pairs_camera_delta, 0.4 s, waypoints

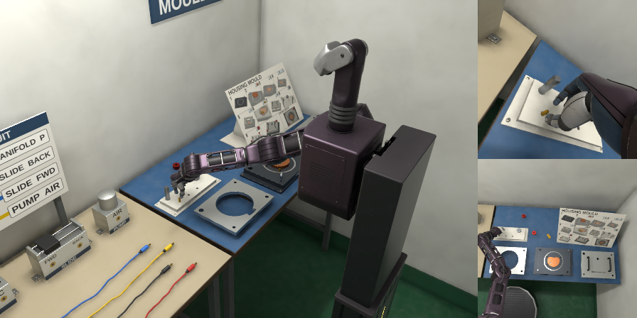R -221 127 1596, 0 82 57, -63 -45 64, 10, tips 13 24 104, 12 55 105, 5 37 62, -8 33 56, -18 33 50. Base. Camera 1070, 0 -82 -57

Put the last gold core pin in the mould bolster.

position x=+0 y=+19 z=+14 rotation rx=-0.4 ry=+0.3 rz=-0.4 grip=+1 thumb thumb_x=+0 thumb_y=+0 thumb_z=+1 index index_x=+0 index_y=+0 index_z=+0 middle middle_x=+0 middle_y=+0 middle_z=-1 ring ring_x=+0 ring_y=+0 ring_z=+0 little little_x=+0 little_y=+0 little_z=+0
